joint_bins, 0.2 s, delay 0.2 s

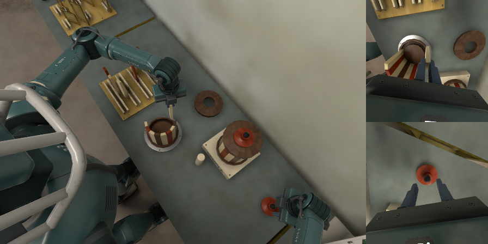R joints 96 46 -124 65 -72 65 -109, 548 -392 74, 0 0 -100, -84 -54 0, 47. L joints 79 39 -78 106 -96 98 136, 437 144 176, -1 0 -100, 94 -35 -1, 9. Torso joints 339. Base. Camera 256 -169 871, 24 30 -93, 81 -58 2

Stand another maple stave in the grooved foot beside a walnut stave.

128 128 128 128 128 128 128 109 128 120 126 127 127 128 135 1 128 128 128 128
